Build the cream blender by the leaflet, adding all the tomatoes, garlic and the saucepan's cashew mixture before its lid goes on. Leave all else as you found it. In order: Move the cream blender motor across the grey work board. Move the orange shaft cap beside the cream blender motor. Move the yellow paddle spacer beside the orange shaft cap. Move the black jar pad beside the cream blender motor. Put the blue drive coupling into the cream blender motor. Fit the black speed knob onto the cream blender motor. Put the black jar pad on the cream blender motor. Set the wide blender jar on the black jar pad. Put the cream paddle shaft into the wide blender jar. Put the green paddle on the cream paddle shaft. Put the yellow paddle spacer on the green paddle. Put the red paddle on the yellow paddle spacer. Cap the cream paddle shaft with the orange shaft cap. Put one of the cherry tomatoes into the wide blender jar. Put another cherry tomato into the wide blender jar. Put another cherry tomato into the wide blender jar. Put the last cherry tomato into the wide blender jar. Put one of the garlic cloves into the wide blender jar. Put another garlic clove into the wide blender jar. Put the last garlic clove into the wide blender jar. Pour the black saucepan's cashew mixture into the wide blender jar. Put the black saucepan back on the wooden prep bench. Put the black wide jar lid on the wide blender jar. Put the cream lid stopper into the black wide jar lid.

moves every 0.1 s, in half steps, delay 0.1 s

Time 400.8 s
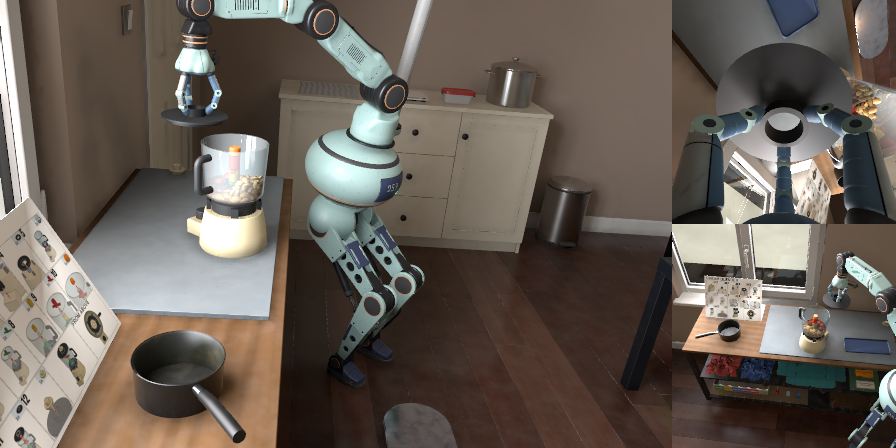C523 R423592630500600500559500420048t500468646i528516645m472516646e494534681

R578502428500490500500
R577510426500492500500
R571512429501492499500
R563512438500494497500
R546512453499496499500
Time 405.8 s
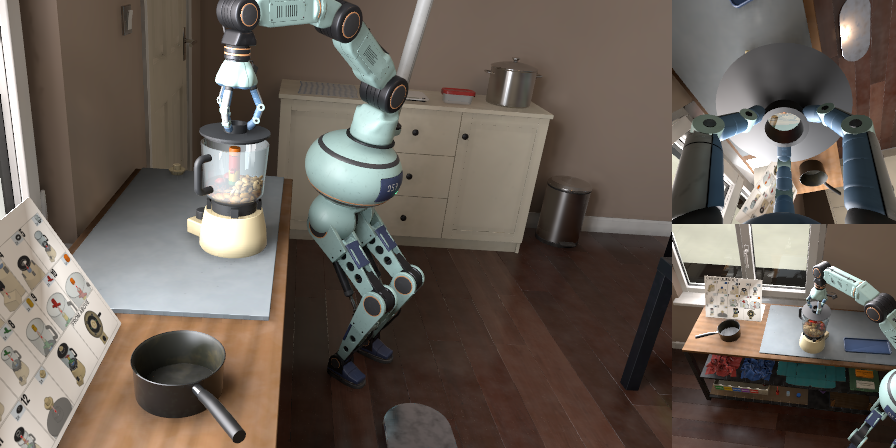C523 R453593602500600500569500427048t500468646i528516645m472516646e508534669

hold
hold
R500510500
R500520500499500499500
R500524500
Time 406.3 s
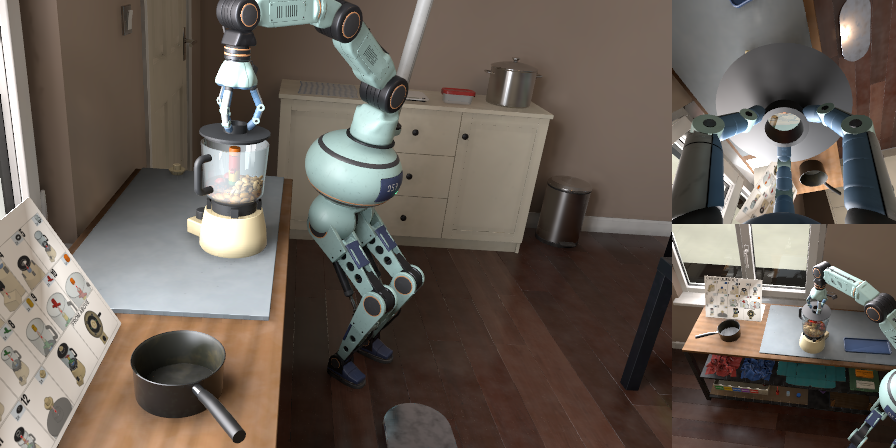C523 R453594602500600500569500427048t500468646i528516645m472516646e508534669

R500522503
R500520500
R500516500
R500510500
hold
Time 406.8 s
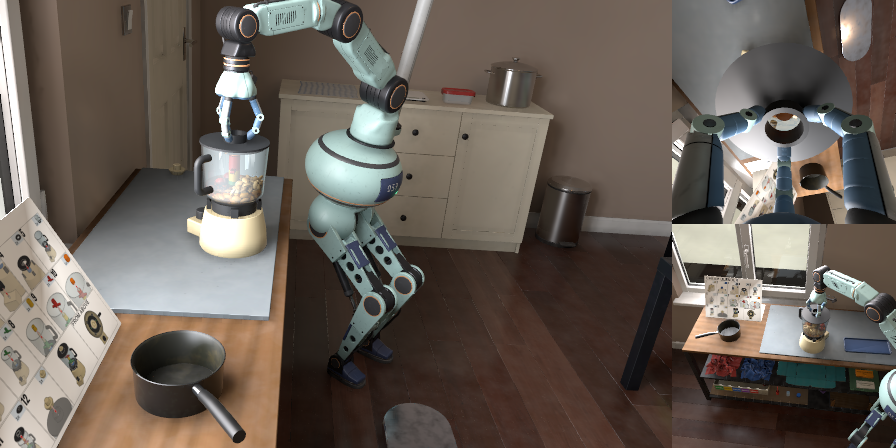C523 R453599602500600500569500427048t500468646i528516645m472516645e508534669

hold
Ri481490493m518488492
hold
hold
hold
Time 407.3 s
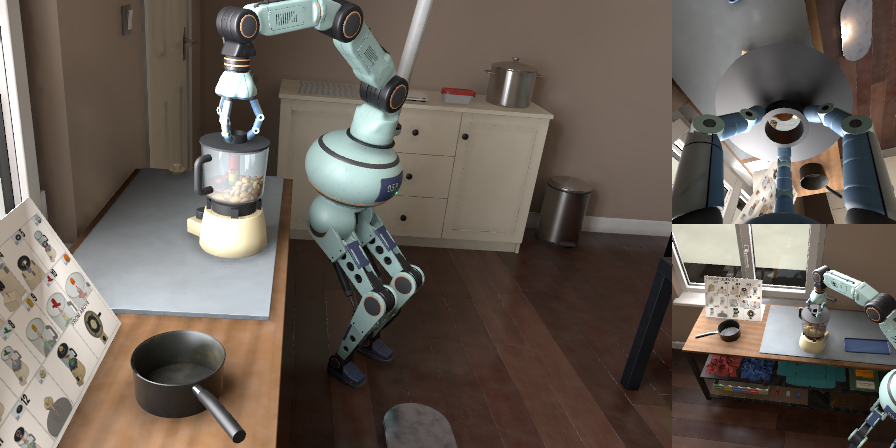C523 R453599603500600500569500427048t500468646i528516645m472516645e508534669

hold
hold
hold
hold
hold
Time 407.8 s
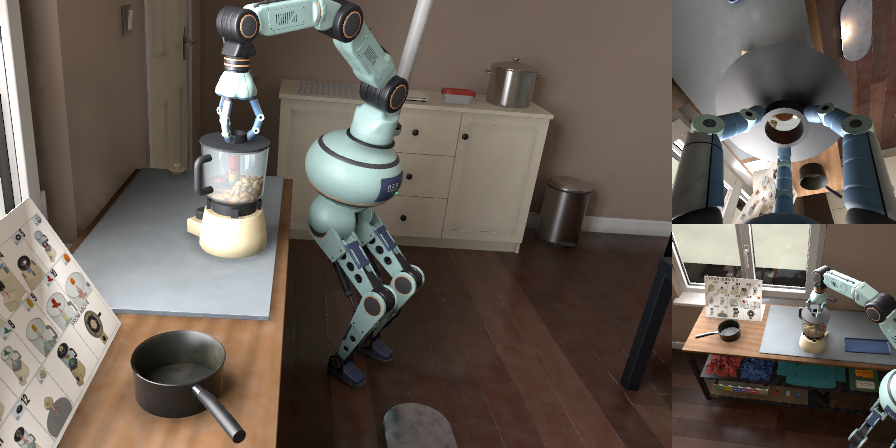C523 R453599603500600500569500427048t500468646i528516645m472516645e508534669

hold
hold
hold
hold
hold
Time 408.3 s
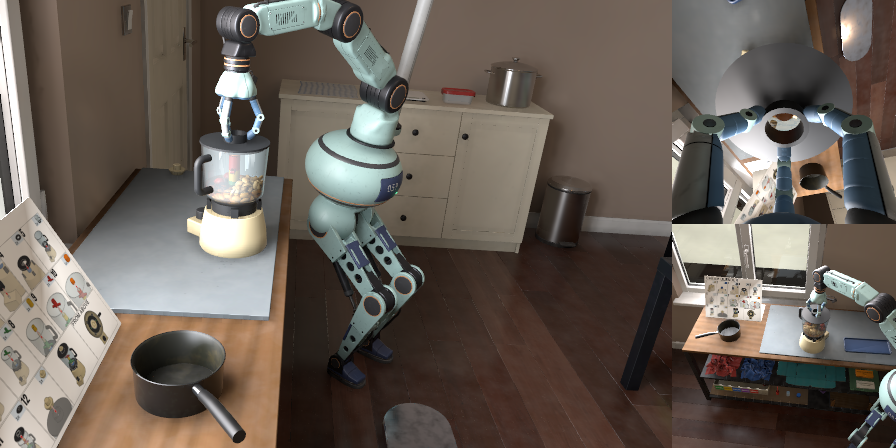C523 R453599603500600500569500427048t500468646i528516645m472516645e508534669

hold
hold
hold
hold
hold
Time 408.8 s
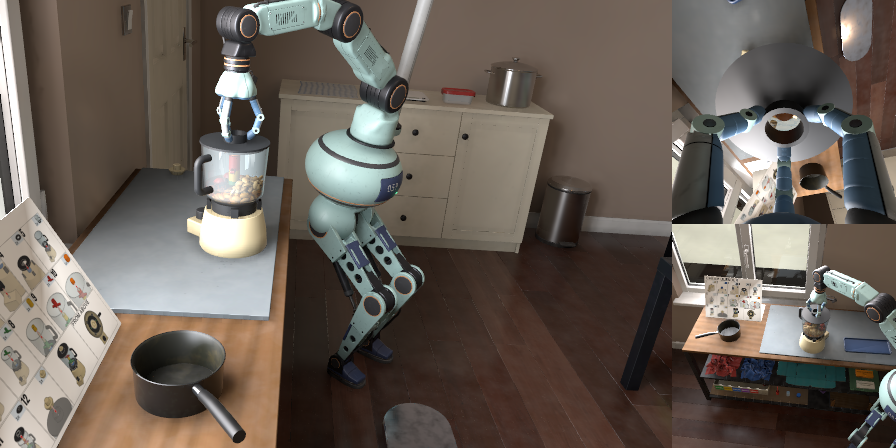C523 R453599603500600500569500427048t500468646i528516645m472516645e508534669

R500512500t500524489i472485486m528482485
R500518500t500529486i466481481m534479480
R500522500t500529486i465481480m534478479
R499524499
R499528499i466479479m535479479
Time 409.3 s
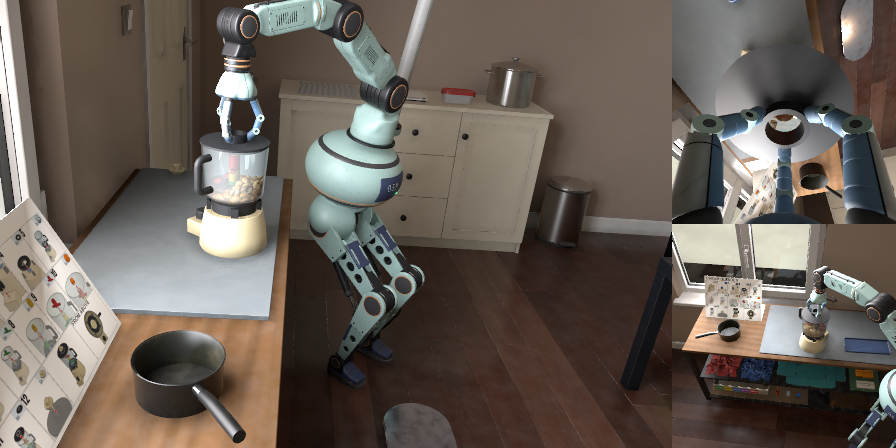C523 R453599603500600499569500427047t500469645i527517645m472517645e509534669

R499532499
hold
hold
hold
hold
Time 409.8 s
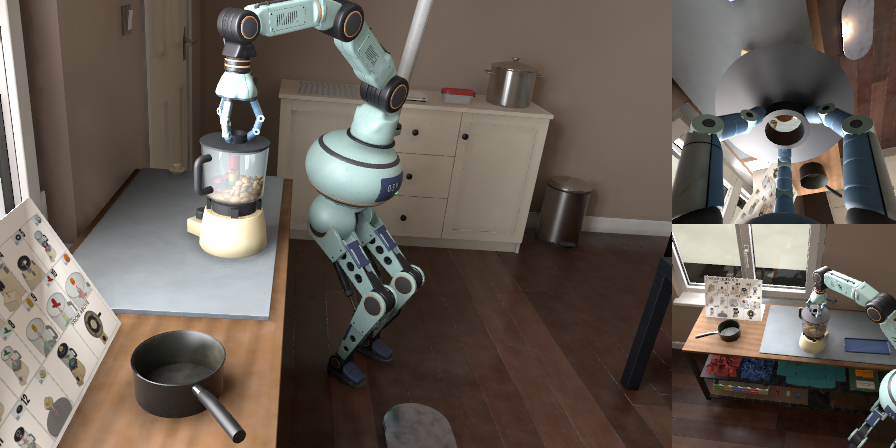C523 R453600603499600499569499427047t500470644i527517644m472517645e509534669

hold
hold
hold
hold
hold
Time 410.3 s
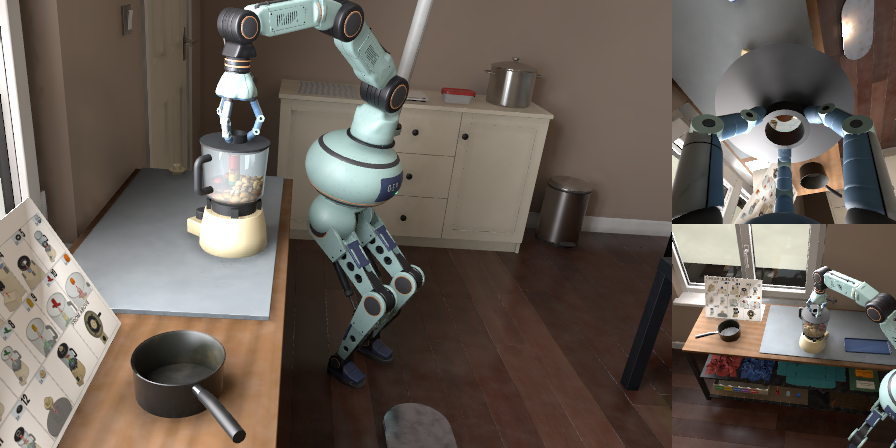C523 R453600603499600499569499427047t500470644i527517644m472517645e509534669

hold
hold
hold
hold
R499520499t500525489i468481483m533480482
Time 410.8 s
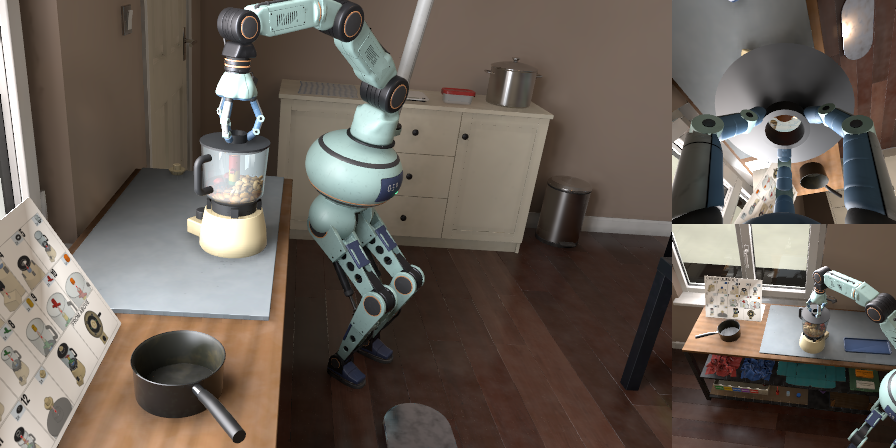C523 R453600603499600499569499427047t500470644i527517644m472517645e509534669

R499512499t500522491i472483486m529483485
R500504500t500520492i474484488m526484487
R500500500t500515495i481489492m519488492
R500500500t500505498i493496498m507496498
Rt500499500i500501500m499500500
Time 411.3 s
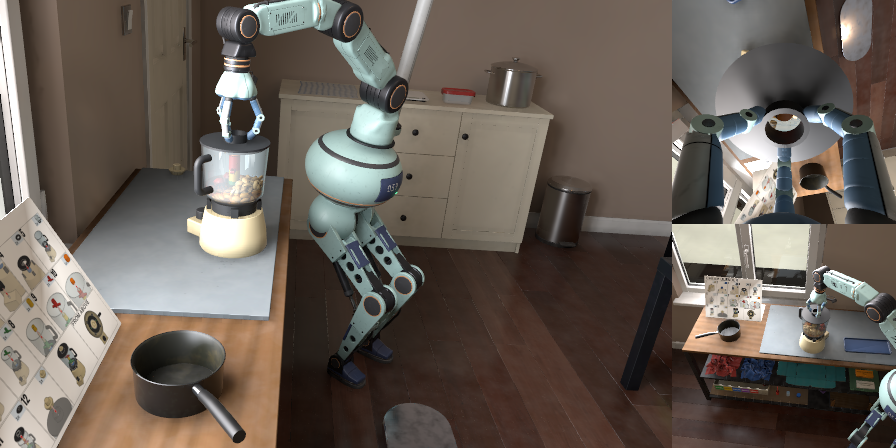C523 R453599602500600500569500427048t500469645i528516645m472516645e508534669

Rt500498500i502502500m498501500
Rt500496500i503502500m496502500
Rt500488501i510506501m490506501
Rt500488501i510505501m489506501
Rt500492501i507504501m493504501
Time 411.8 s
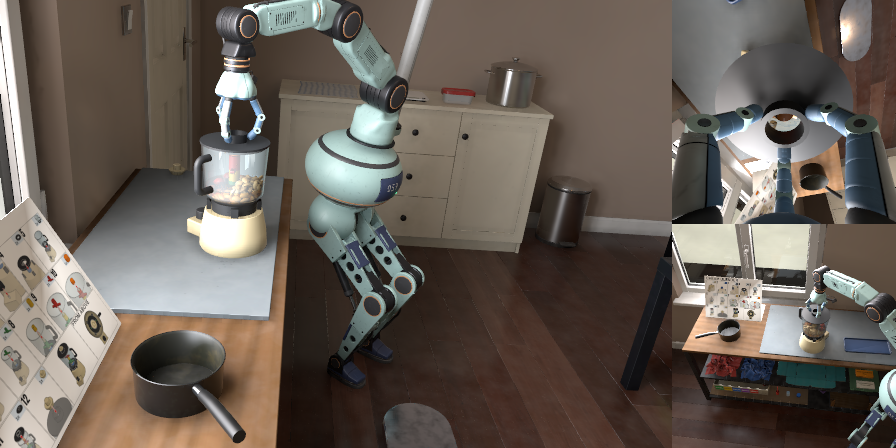C523 R453599603500600500569500427059t500463645i532519645m467519646e508534669

hold
hold
Ri501500500
hold
hold
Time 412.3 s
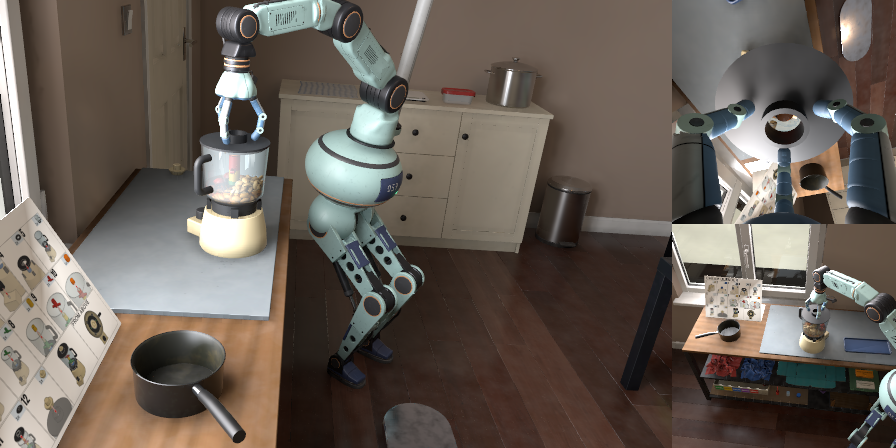C523 R453599603500600500569500427075t500455646i539523646m460523646e508534669

hold
hold
hold
hold
hold
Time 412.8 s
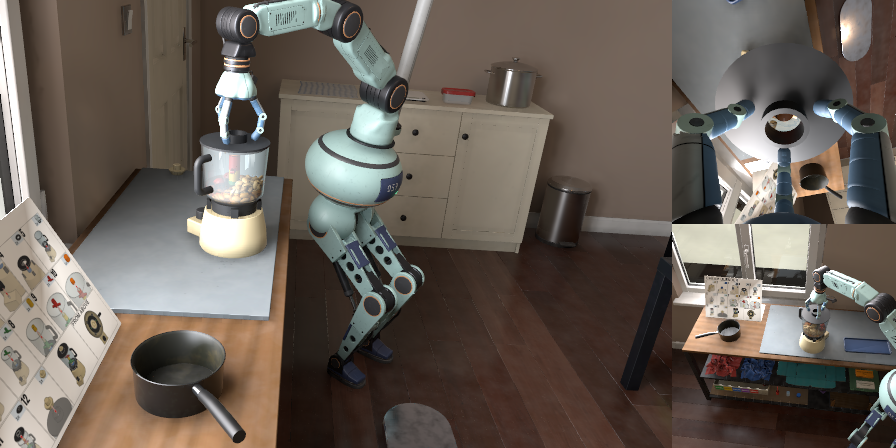C523 R453599603500600500569500427075t500455646i540523646m460523646e508534669

hold
hold
hold
hold
hold
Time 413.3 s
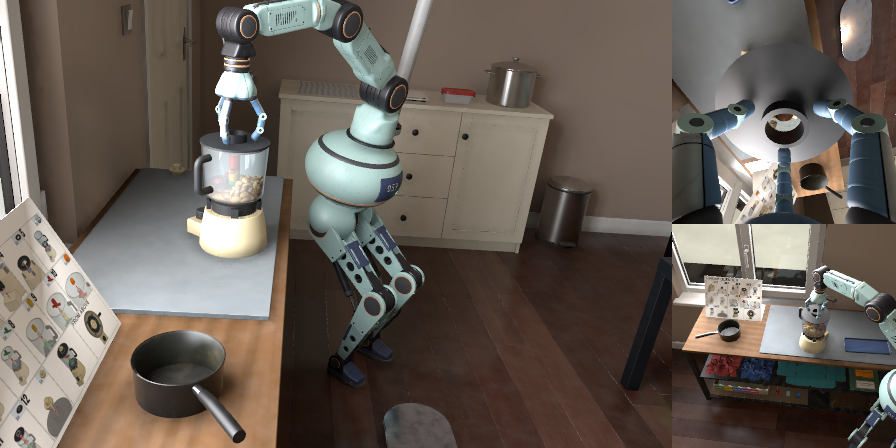C523 R453599603500600500569500427075t500455646i540523646m460523646e508534669

hold
hold
hold
hold
hold
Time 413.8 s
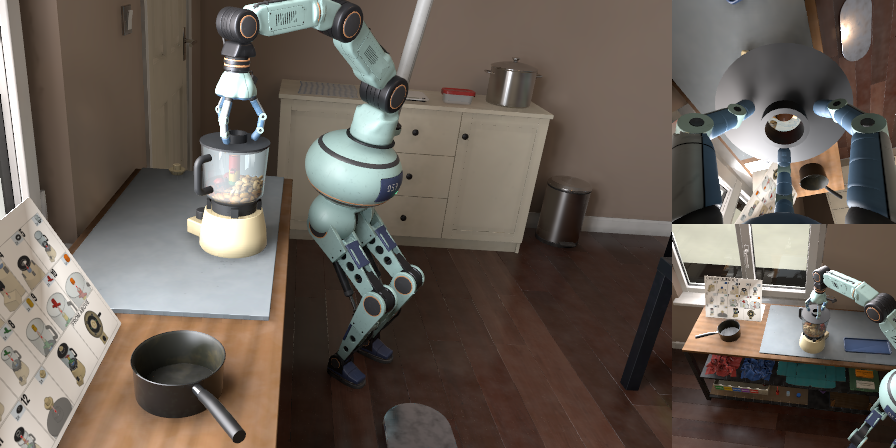C523 R453599603500600500569500427075t500455646i540523646m460523646e508534669

R500482500t500503500i497498500m503498500
R499462501t500512500i490494500m510494500
R493450510500504500500i490494500m510494500
R487448526500508500500t500504500i497498500m503498500
R474468552500510500500t500505499i493496498m507496498
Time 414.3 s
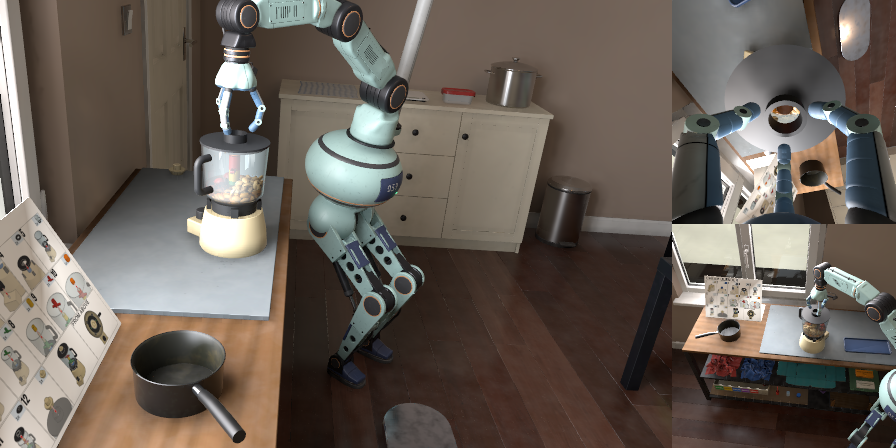C523 R453593603500600500568500427059t500464646i533519647m467519647e508533670

R460494575500510500500t500503500i496498500m504498500
R454518588500508500500t500506499i492496498m508495498
R451532591500506500500t500512497i486492496m514492496
R452542589501506501500t500502500i497498500m503498500
R455546587501506501500t500497501i504502502m496502502
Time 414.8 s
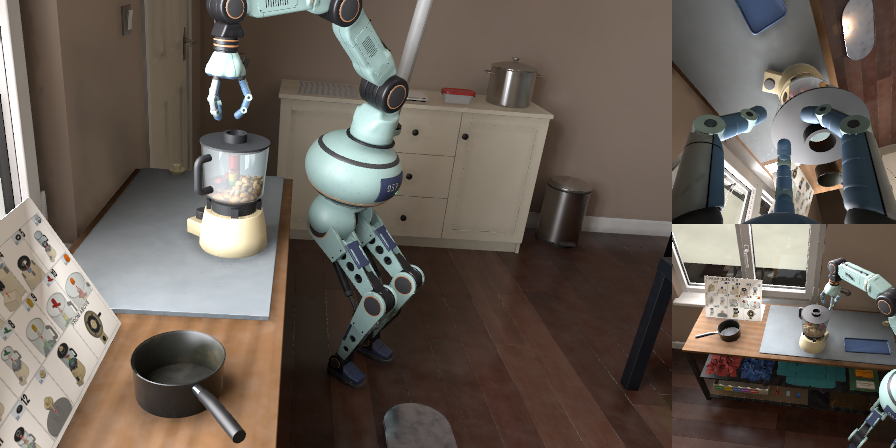C523 R442592623500600499562499421040t500471645i524514645m477514645e507524680

R455548587501506501500
R454550588500506500500
R454552588500508500500
R455550587501508501500
R455550587501506501500
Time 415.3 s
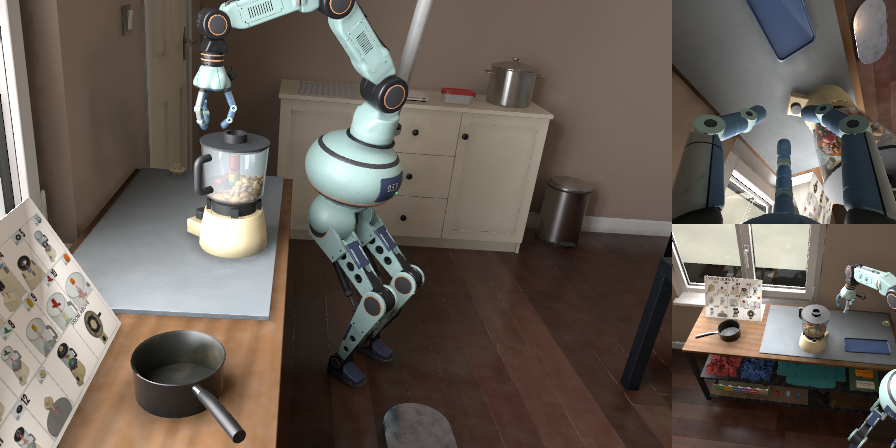C523 R430605646500600499557499418047t500468646i527515646m473516647e502521690

R455550587501506501500
R455550587501508501500
R455550587500508500500
R455550587500508500500
R455550587501506501500
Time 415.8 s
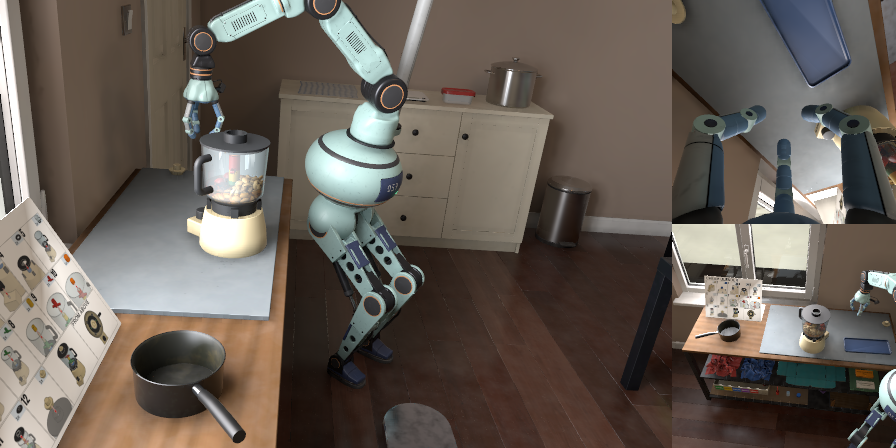C523 R417619670500600499551499414047t500468646i527516646m473516647e492523698

R455550587501506501500
R455548587501508501500
R455550587501508501500
R455550587500506500500
R454550588500506500500
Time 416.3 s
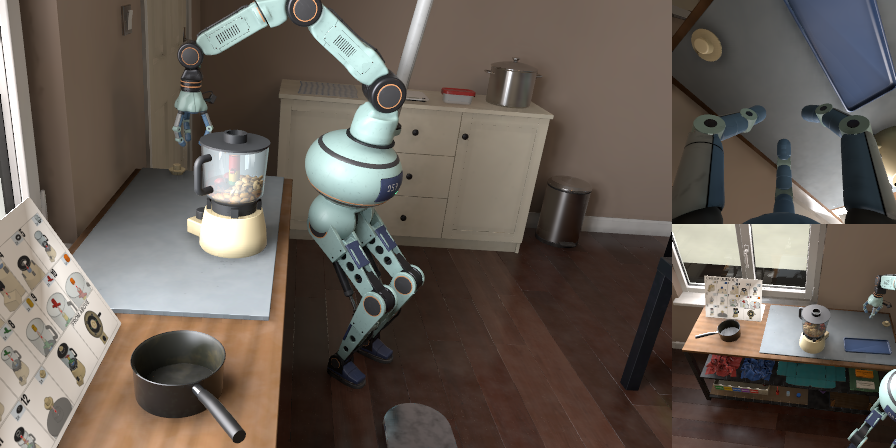C523 R405633693500600500546500411047t500468646i527516646m473516647e481530708

R455550587501506501500
R456550585501508501500
R458550584501508501500
R459546579501506501500
R463542572501506501500
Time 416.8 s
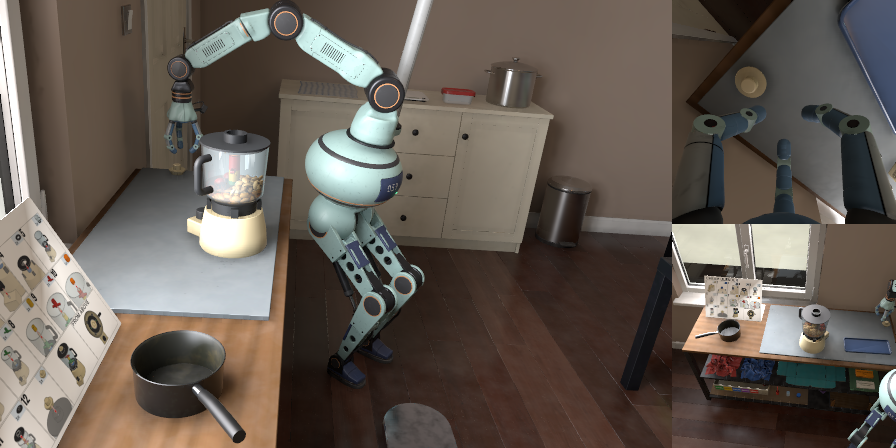C523 R392646717500600500540500408047t500468646i527516646m473516647e469543720

R471532555
R481520535
R492508517500502500500
R497502506
hold
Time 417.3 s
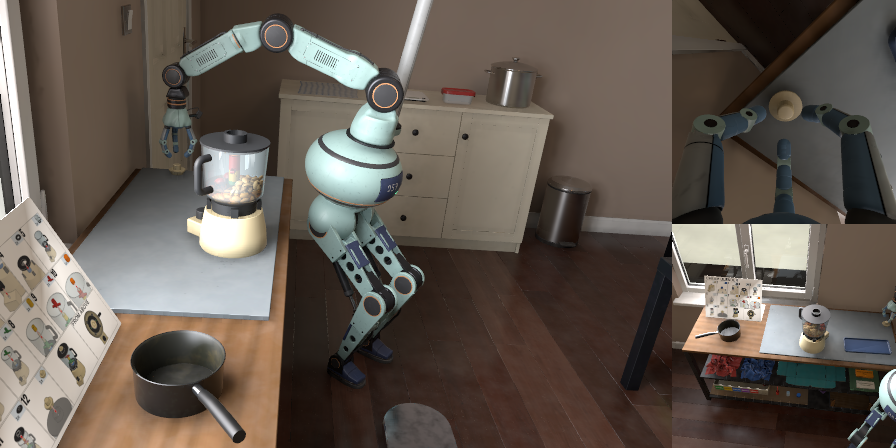C523 R386653729500600500537500407047t500468646i527516646m473516647e463552728

hold
hold
hold
hold
hold
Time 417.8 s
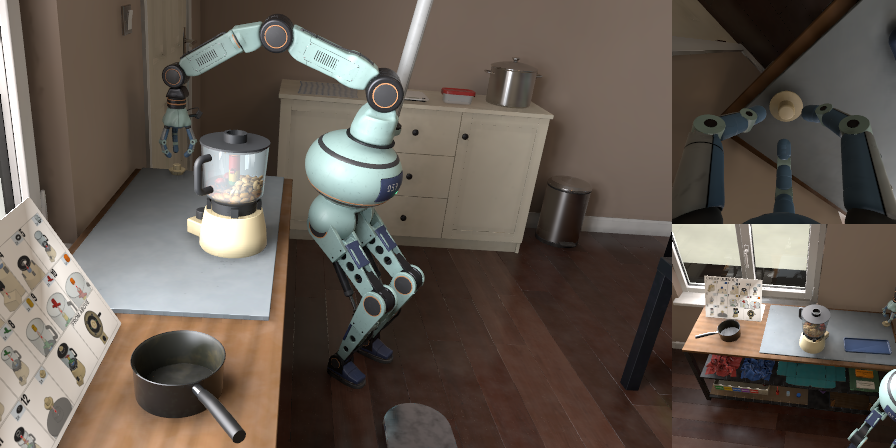C523 R386654729500600500536500407047t500468646i527516646m473516647e463552728

hold
hold
hold
hold
hold
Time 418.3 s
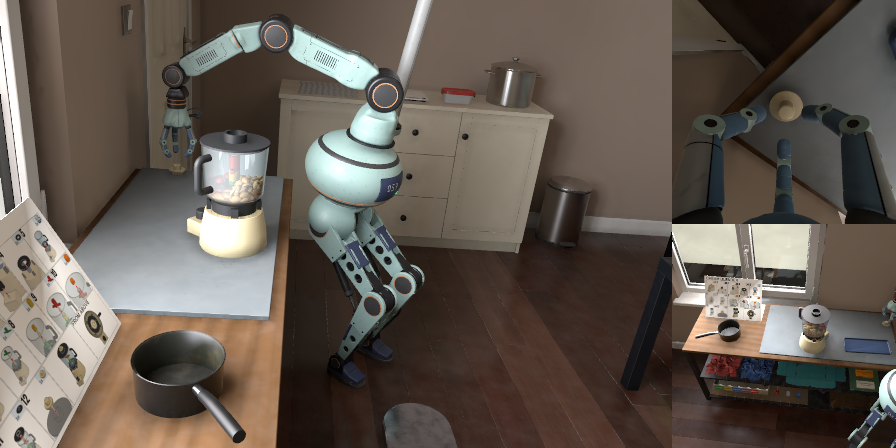C523 R386654729500600500536500407047t500468646i527516646m473516647e463552728

hold
hold
R500502500
R500512497
R501526493t500505500i495497500m505497500
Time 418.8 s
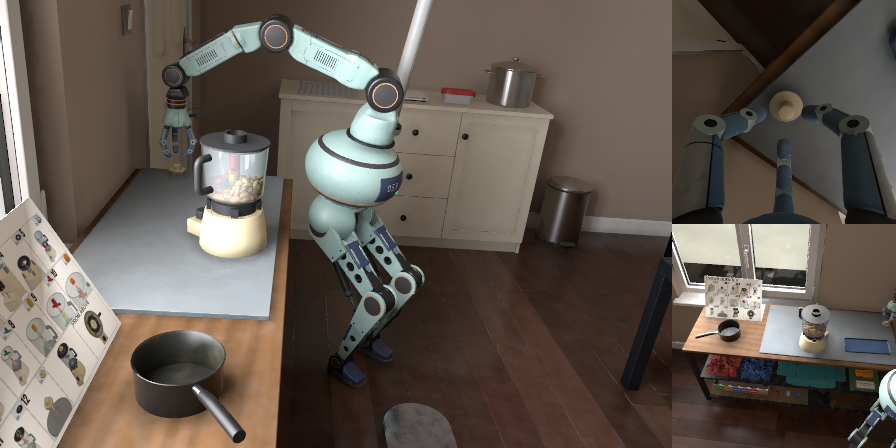C523 R386654729500600500536500407047t500468646i527516646m473516647e463552728

R501536493t500511500i490494500m510494500
R500538497500500503500t500511500i490494500m511494500
R500534500t500508500i493496500m507496500
R500526500t500503499i495497498m505497498
R500514500t500503500i497498500m503498500
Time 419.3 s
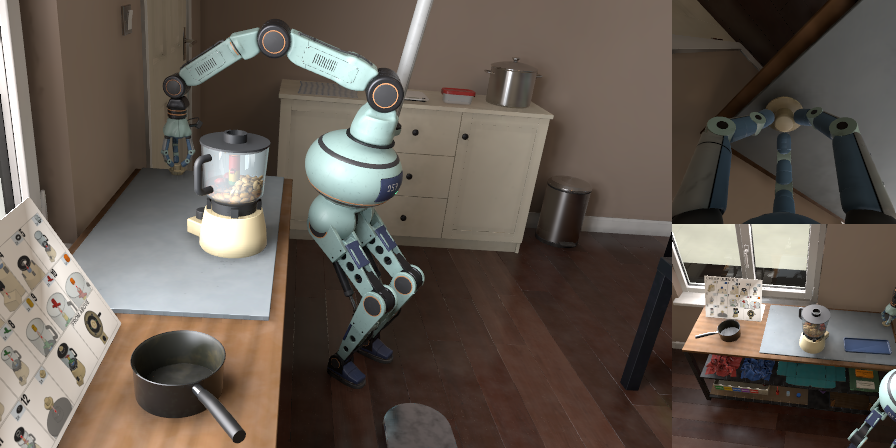C523 R386662728499600500536500407025t500479646i518510647m482510647e462557727

Rt500502499i496498498m504498498
Rt500506498i491496496m509495496
Rt500510496i486493493m514492493
Rt500506498i491495496m509495496
hold
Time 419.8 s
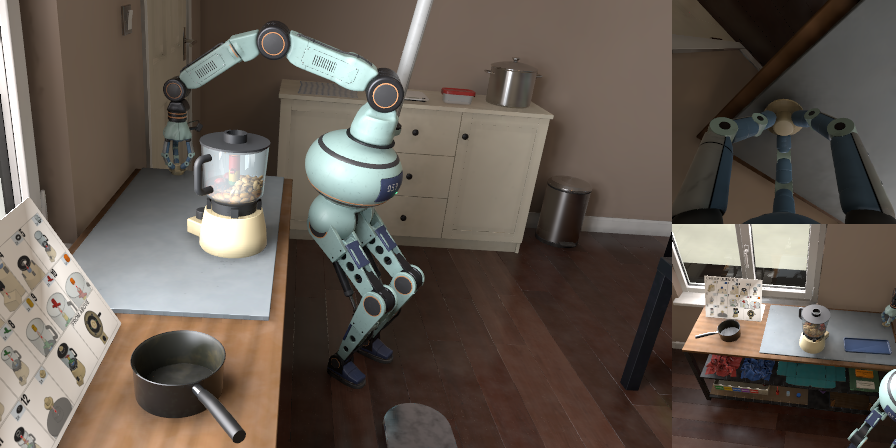C523 R386664728499600500536500407020t500481646i516509646m485509646e461558727

hold
hold
Rt500506497
hold
R500494500
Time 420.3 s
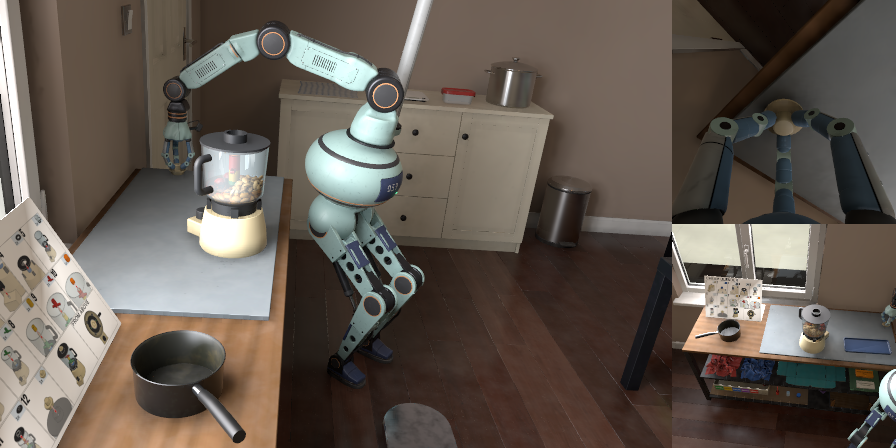C523 R386664728499600500536500407020t500481646i516509646m485509646e461558727

R500478500
R504458493
R510434477
R521422460
R530420441
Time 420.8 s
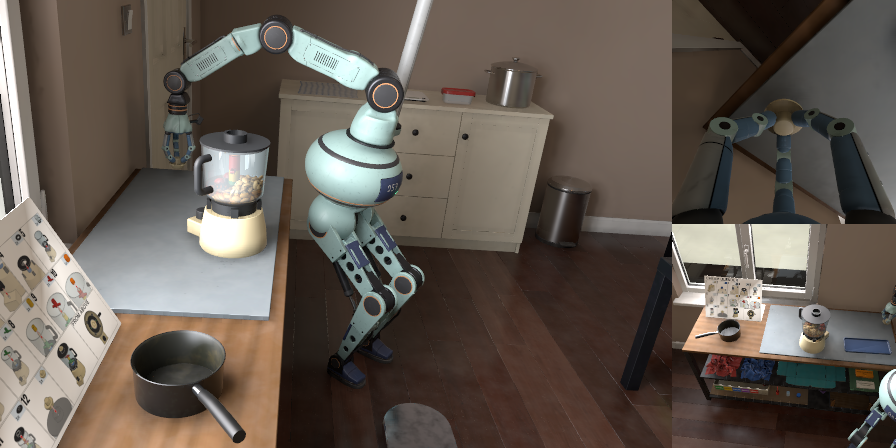C523 R387656726499600500536500407020t500481646i516509646m485509646e464551726

R538428429
R541434421
R542442419500500497500t500507497i490494495m511495495
R544444415t500506498i492495496m509496496
R545448413t500507497i490494495m510495495
